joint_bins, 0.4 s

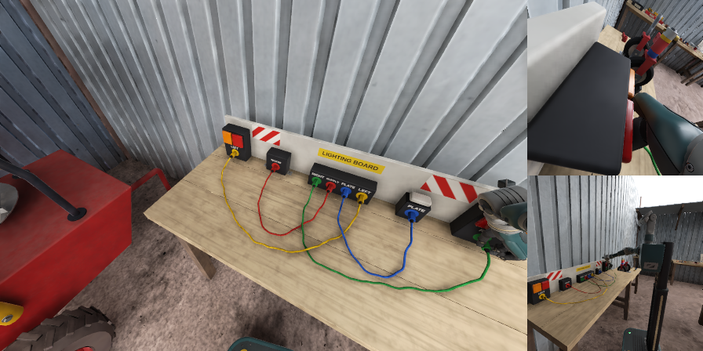R joints 81 61 -106 58 -116 76 -55, 533 -606 46, 16 -1 -99, -42 -91 -6, 13, tips 13 33 124, 23 62 125, 5 61 124, -10 43 56, -22 42 51. Torso joints 716. Base. Camera 130 12 620, 68 16 -71, 22 -97 0

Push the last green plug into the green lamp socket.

129 124 129 125 129 130 128 0 128 128 128 128 128 128 128 128 128 128 128 128 128 128 128 128 128 128 128
